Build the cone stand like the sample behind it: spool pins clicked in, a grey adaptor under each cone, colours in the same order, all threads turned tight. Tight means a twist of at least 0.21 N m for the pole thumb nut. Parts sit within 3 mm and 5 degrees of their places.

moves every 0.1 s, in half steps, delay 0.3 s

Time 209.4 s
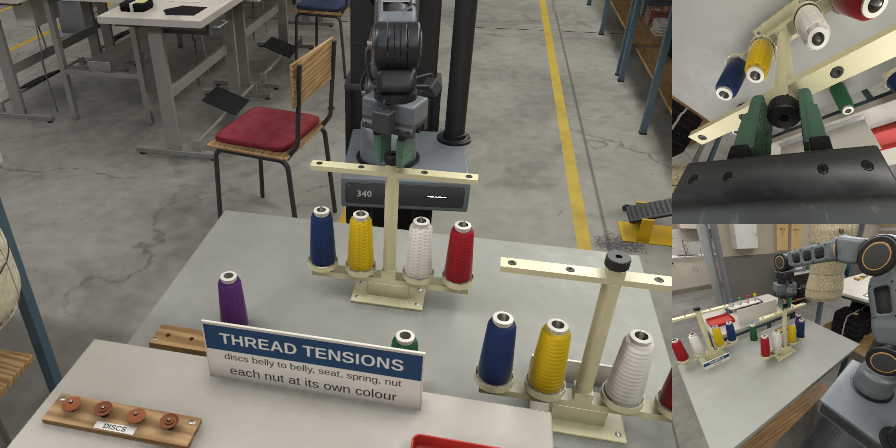C531 R526620500500600500573500432028e531559584

R500500500500590500500
R500500500500572500500
R500500500500552500500
R500500500500540500500
R500500500500538500500
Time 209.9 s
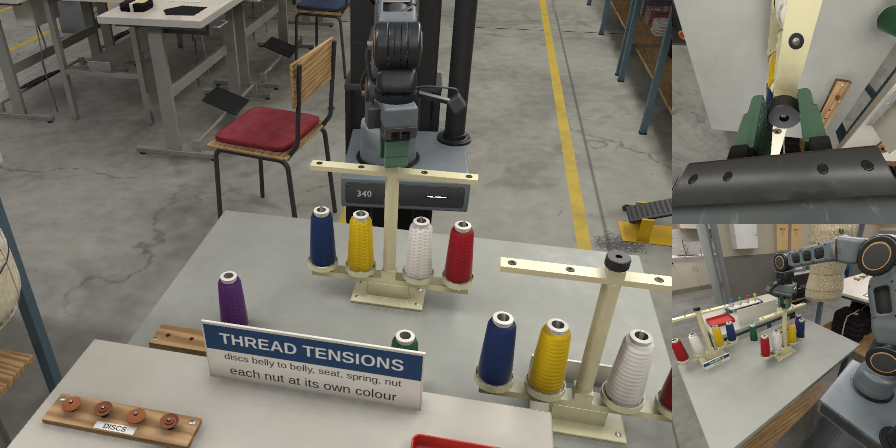C531 R526620500500600500501500400028e531559584

R500500500500538500500
R500500500500538500500
R500500500500538500500
R500500500500536500500
R500500500500524500500
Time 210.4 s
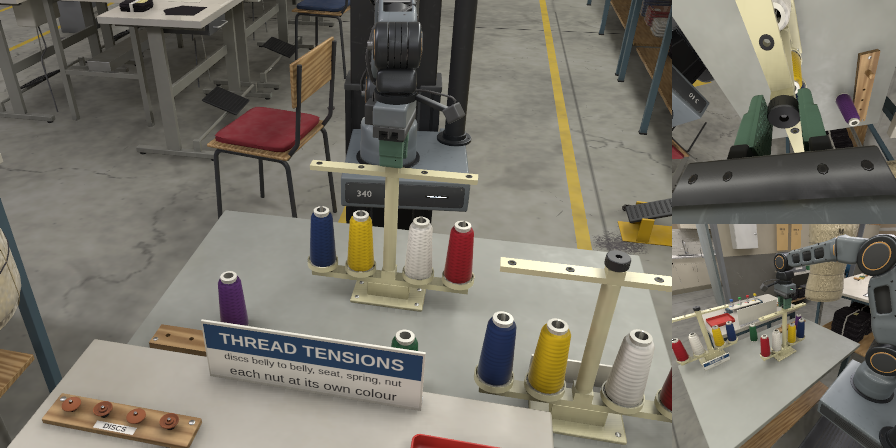C531 R526620500500600500465500406028e531559584

hold
hold
R500500500500502500516
hold
hold
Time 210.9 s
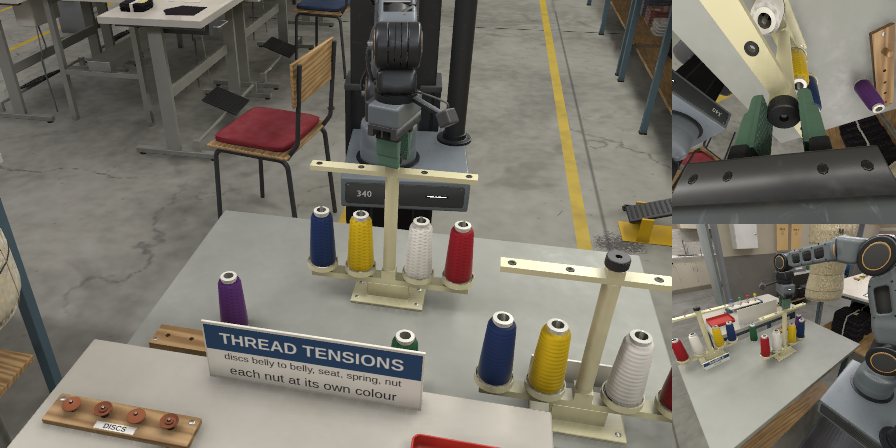C531 R526620500500600500450500414028e531559584

hold
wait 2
R500496500500500500516
R500484500
R501470503
R501446510
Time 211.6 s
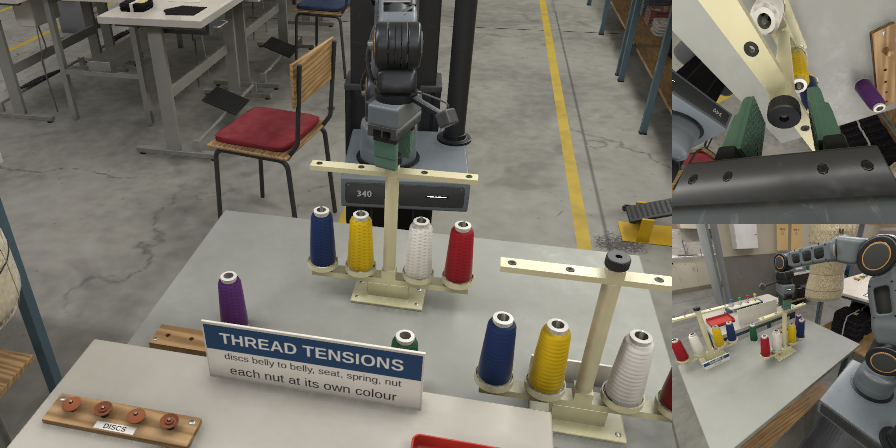C531 R526620500500600500449500414049e531559584

R501430522
R503430543
R505444567
R507460585
R506474591
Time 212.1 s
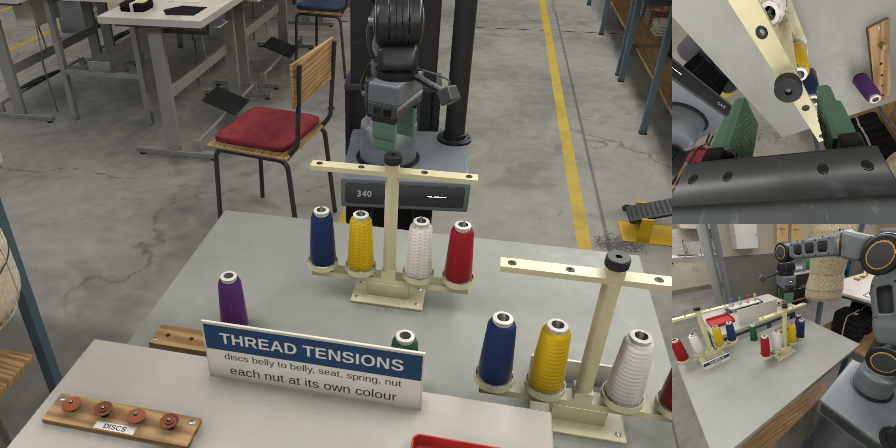C531 R526607503500600499449500414060e531557590

R505486588
R505492579
R503496559
R502498536
R500500516
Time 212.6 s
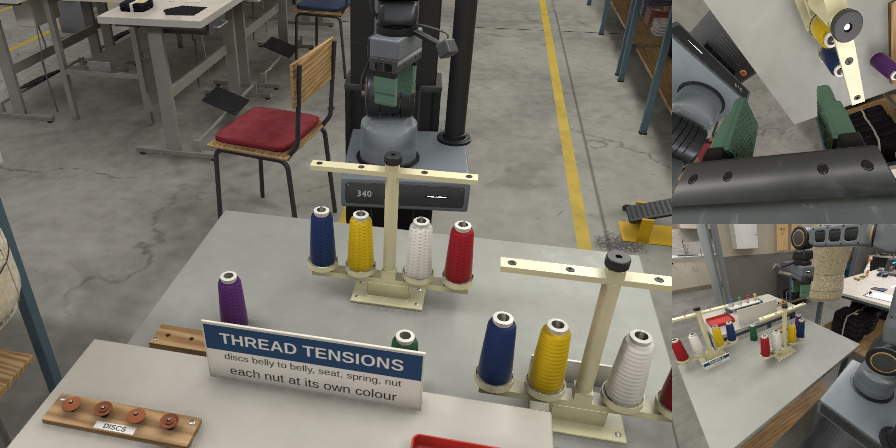C531 R528599523500600499449499414060e533553608

hold
R500500500
hold
hold
hold
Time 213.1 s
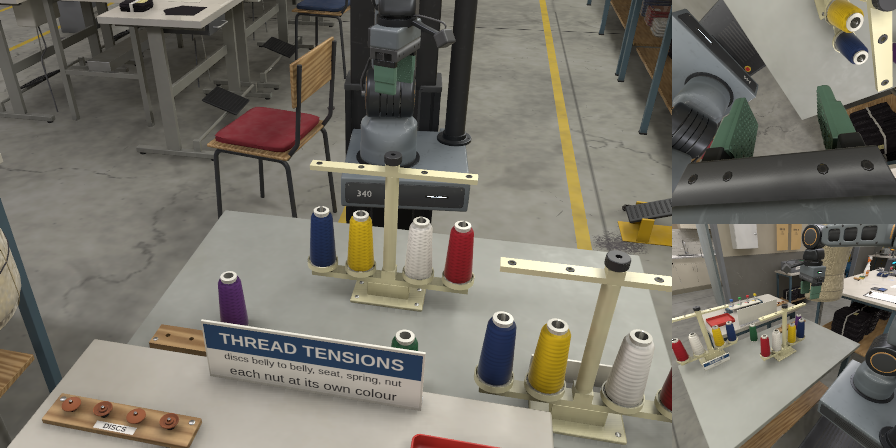C531 R528599532500600500449500414060e533553617

hold
hold
hold
hold
hold
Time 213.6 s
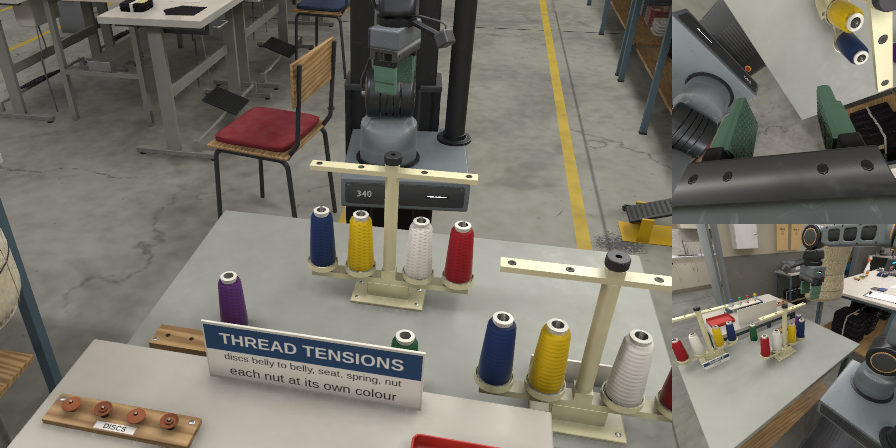C531 R528599532500600500449500414060e533553617

hold
hold
hold
hold
hold
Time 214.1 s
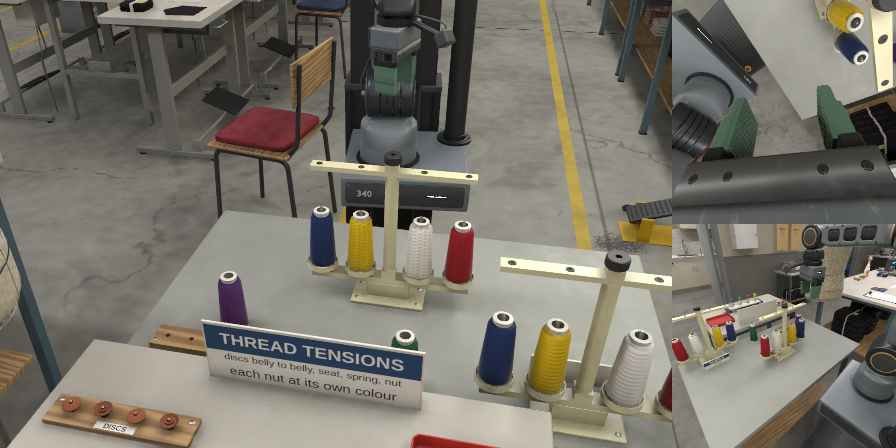C531 R528599532500600500449500414060e533553617

done
